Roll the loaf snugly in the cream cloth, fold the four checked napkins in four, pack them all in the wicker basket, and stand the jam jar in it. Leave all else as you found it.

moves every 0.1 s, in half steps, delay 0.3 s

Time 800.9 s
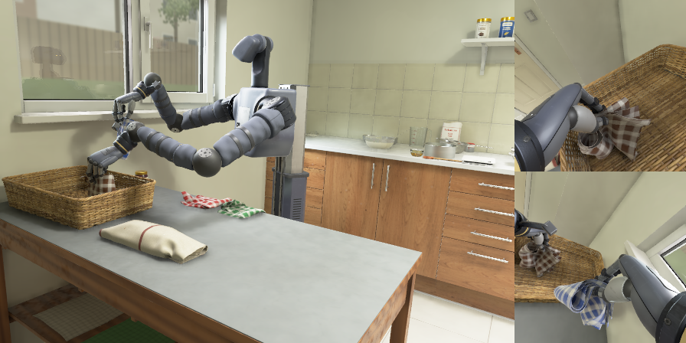C512 R365541644486598484421480443000t514537626i525550626m506553626r490543556l478542551e403548729 L362586577468594514564510576000t515465626i524451625m507450627r490457556l478458551e464563553

L483526476494502494500
L481528474494502494500e492490502
L481528474496502496500
L483526474494502496500
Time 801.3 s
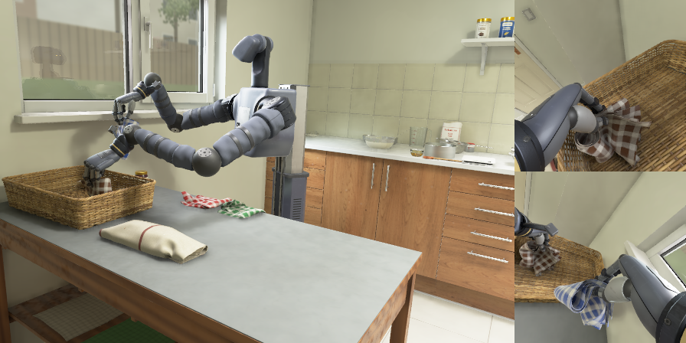C512 R365541644486598484421479443000t514537626i525550626m506553626r490543556l478542551e403548729 L360589574471595513564509576000t515465626i524451625m507450627r490457556l478458551e464562553

L485526476494500496500
L488524480494500498500
L488524482494502498500
L490526484494502498500
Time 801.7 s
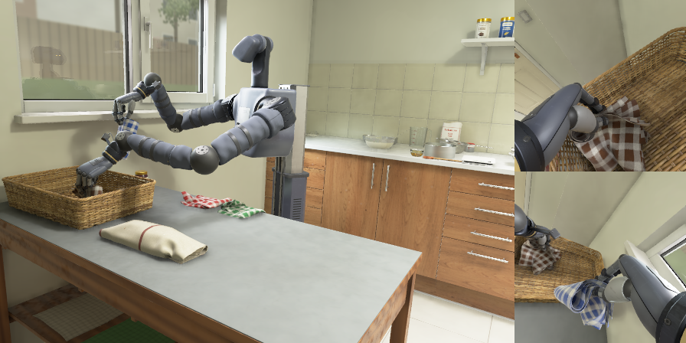C512 R365541644486598484421480443000t514537626i525550626m506553626r490543556l478542551e403548729 L357596568474596510566510575000t515465626i524451625m507450627r490457556l478458551e462561554

L490524484494502498500
L492520486494500498500
L494512490
L496506496498500500500
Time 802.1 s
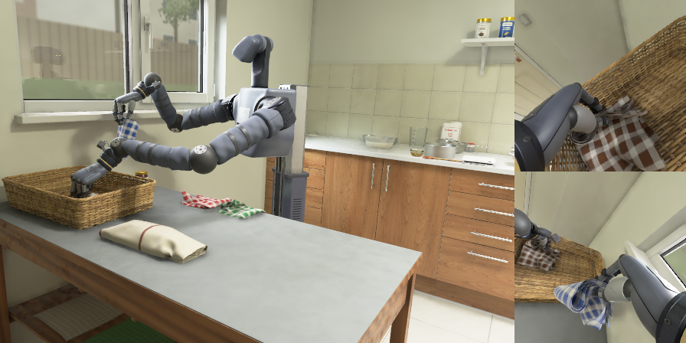C512 R365541644486598484421479443000t514537626i525550626m506553626r490543556l478542551e403548729 L354601564476597506567512574000t515465626i524451625m507450627r490457556l478458551e461561556

hold
hold
L502500500
hold
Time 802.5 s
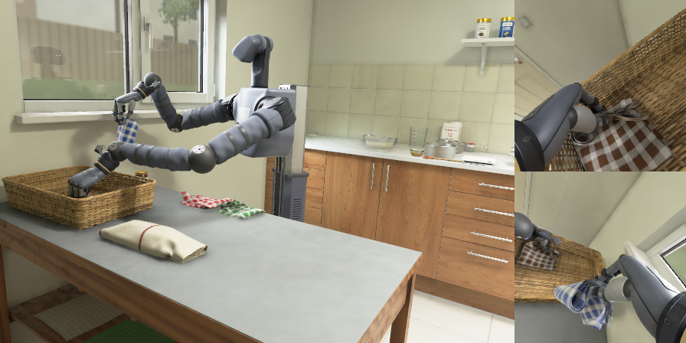C512 R365541644486598484421479443000t514537626i525550626m506553626r490543556l478542551e403548729 L353604562477597503567513573000t515465626i524451625m507450627r490457556l478458551e460561558

hold
L500504498498500500500
L498506496
L498510498496500502500
L498510496496500502500
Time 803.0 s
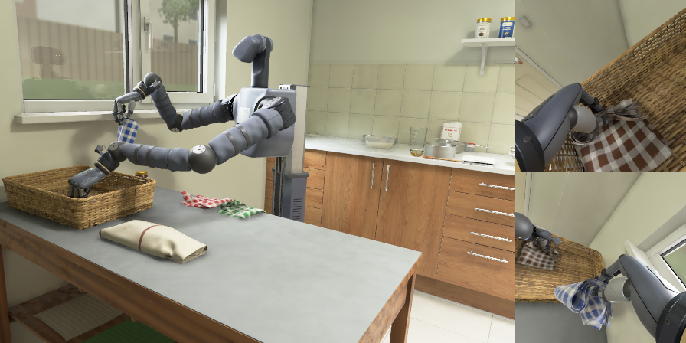C512 R365541644486598484421480443000t514537626i525550626m506553626r490543556l478542551e403548729 L353604562477597503567514573000t515465626i524451625m507450627r490457556l478458551e460561558

L498510496496500502500
L498508496496500502500
L498510496496500502500
L498508494496500502500
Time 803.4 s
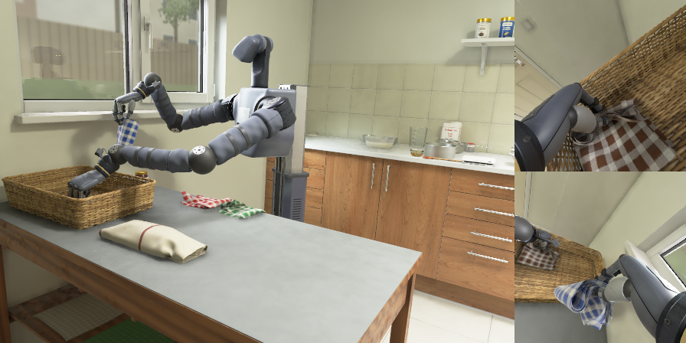C512 R365541644486598484421480443000t514537626i525550626m506553626r490543556l478542551e403548729 L352606561476597500567516573000t515465626i524451625m507450627r490457556l478458551e460562559

L498508496496500502500
L498510496496500500500
L498510496496500500500
L496508496496500502500
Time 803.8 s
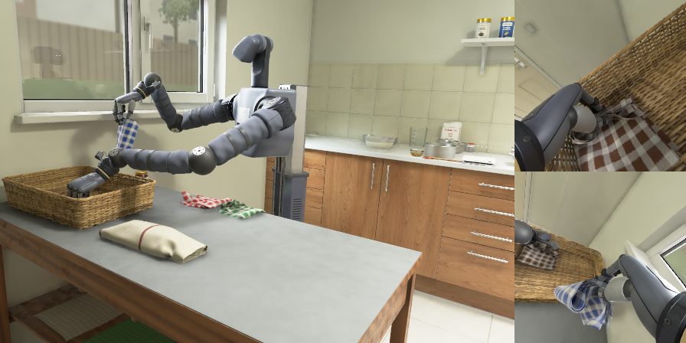C512 R365541644486598484421480443000t514537626i525550626m506553626r490543556l478542551e403548729 L352608560475597498566519572000t515465626i524451625m507450627r490457556l478458551e460562559

L498510496496500502500
hold
hold
hold
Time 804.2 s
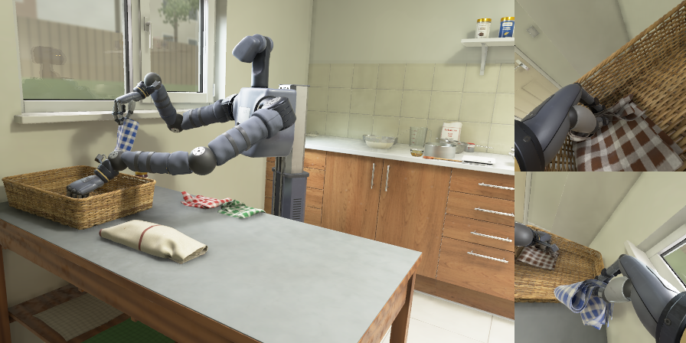C512 R365541644486598484421479443000t514537626i525550626m506553626r490543556l478542551e403548729 L351609559473596495566522571000t515465626i524451625m507450627r490457556l478458551e459563560

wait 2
Lt506457477m497521486
Lt504468486i496511495m498512491r500501502l500501501
Lt501490495i499496499m500496497r500501504l501501503
Lt500505499i500488501m499486499r500502505l501502507
Lt500509499i500488499m499486499l500501505
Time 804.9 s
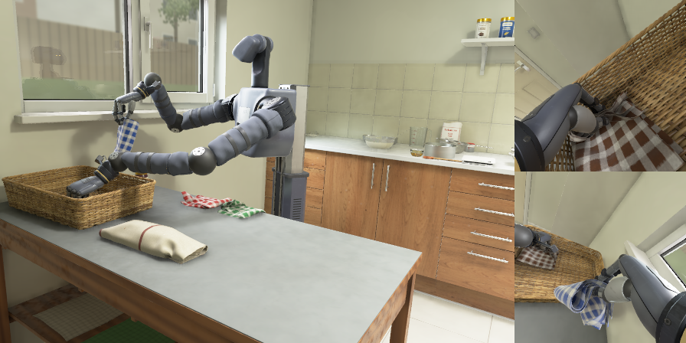C512 R365541644486598484421479443000t514537626i525550626m506553626r490543556l478542551e403548729 L351610559473596494566523571000t515465626i524451625m507450627r490457556l478458551e459563560

Lt500511500i500488499m499489500
Lt500505500i500494499m500497500r500500502l500500502
Lt500501500i500498500
L500500500t500497500i500499500m501500500r500501504l501501502
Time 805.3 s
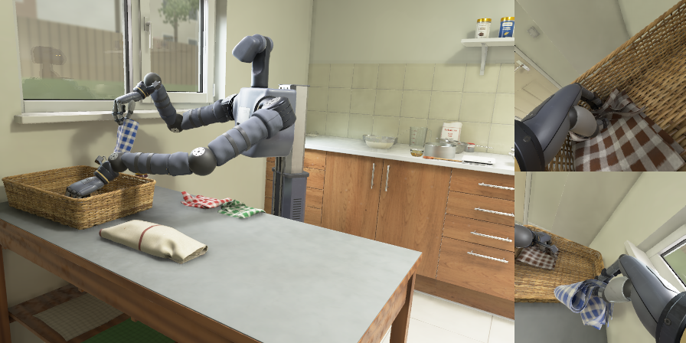C512 R365541644487598484421480443000t514537626i525550626m506553626r490543556l478542551e403548729 L351610559473596494566523571012t515467624i524440626m506438625r490459561l479460557e459563560

Lt501492499i500502500m500502499r500501502l501500500
Lt501487497i500504499m500504498r500500498l500500498
Lt501486496i499506499m499506498l501500497
Lr500500497l501500497
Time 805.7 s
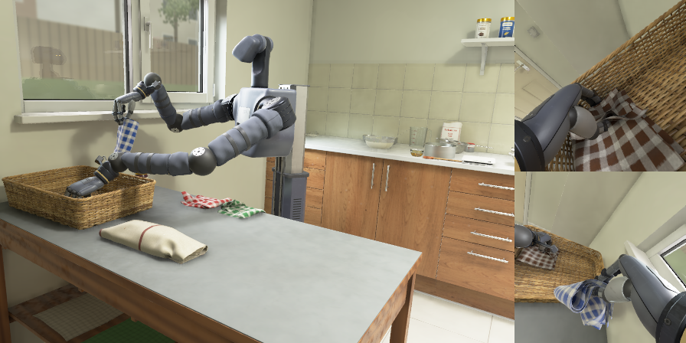C512 R365541644486598484421479443000t514537626i525550626m506553626r490543556l478542551e403548729 L351610559473596494566523571021t515470624i523434625m507435625r490460565l479461559e459563561

Lt500499500i500501500m500501500r500500497
Lt500504502m500499501l500500498
Lt500505502i501499500r500500497l500500498
Lt499504502i500499501m500499501r500499498l500499498
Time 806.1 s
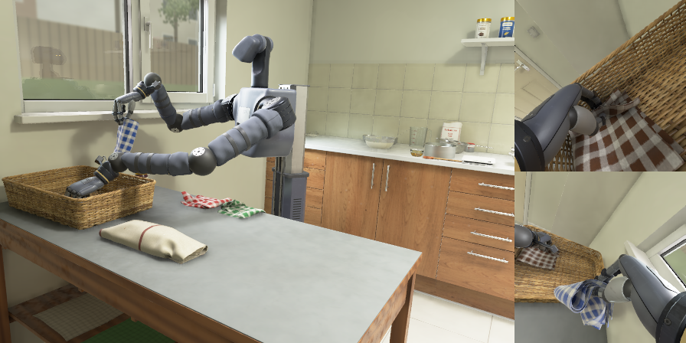C512 R365541644486598484421479443000t514537626i525550626m506553626r490543556l478542551e403548729 L351610559473596494566523571002t516457621i523440624m506440623r490460562l479461556e459563561

L500496500t499503501m500499501l500499499
L500488500t499503501r499499501l500499501
L500478500498500502500r499500503l500500502
L500470500496500504500r500500503l500501503
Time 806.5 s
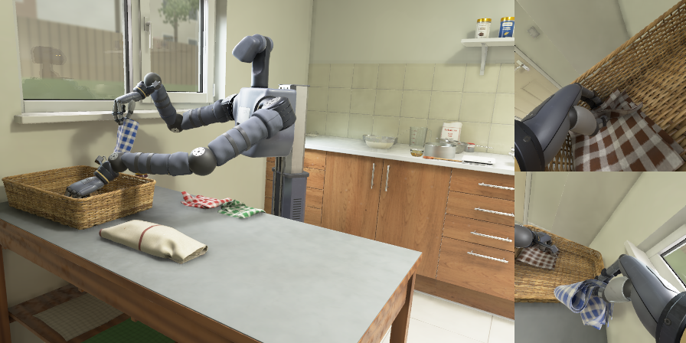C512 R365541644486598484421480443000t514537626i525550626m506553626r490543556l478542551e403548729 L351610559473596494566523571008t516462623i523438625m506439624r491459558l479460553e459563561

L500464500r500500503e500486488
L500462500496498502500t500501500l501500502e498484490
L504460500496500502500t500502500i501499500m500499500r500500502e500486486
L508458504t500505500i501497500m500497500r500500502l500500502
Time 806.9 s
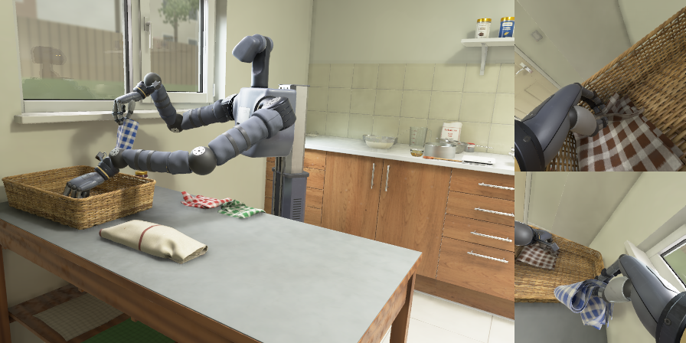C512 R365541644486598484421480443000t514537626i525550626m506553626r490543556l478542551e403548729 L351606559472596493566525571011t515464624i523438625m506439625r490459561l478460555e460563559

L512448506500502502500t500507501i500495501m500495501r500500502
L518442506500502502500t500507501m500495501r500500502l500500502
L522440508500502500500i500497500l500500501
L522440508500504500500m500499500r500501501
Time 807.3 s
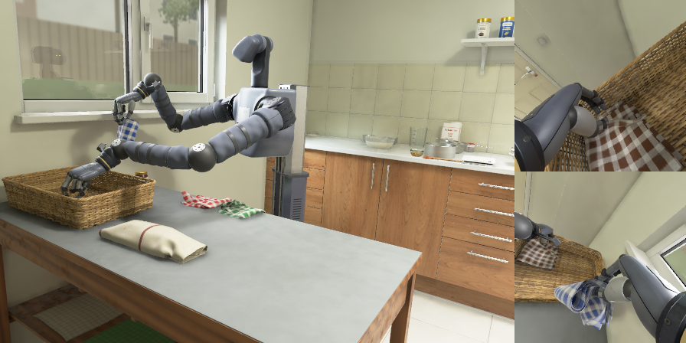C512 R365541644487598484421480443000t514537626i525550626m506553626r490543556l478542551e403548729 L352596560470595491566527570016t515468624i524436625m506437625r490459564l479460558e460559556

L518446508
L516456506e502482484
L510474504500502498500
L504490502
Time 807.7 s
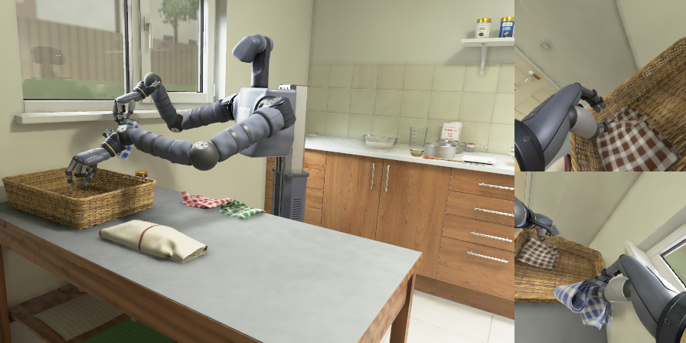C512 R365541644487598484421480443000t514537626i525550626m506553626r490543556l478542551e403548729 L356583561469595491567528569025t515473625i524433625m506433626r490460566l478460559e462557551

L500498500
hold
hold
hold
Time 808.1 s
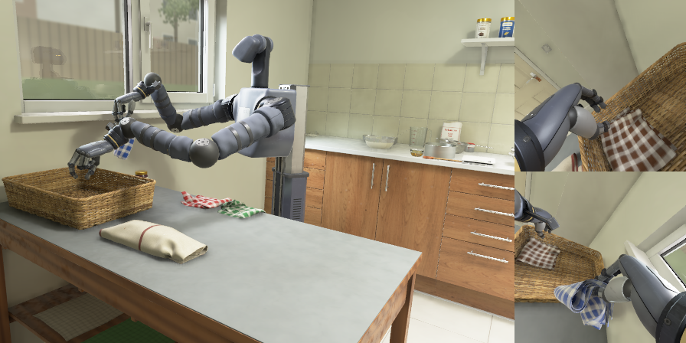C512 R365541644486598484421480443000t514537626i525550626m506553626r490543556l478542551e403548729 L358579562470595491568527568026t515473625i524433625m506433626r490460566l478460559e462554549

hold
hold
hold
B500500505
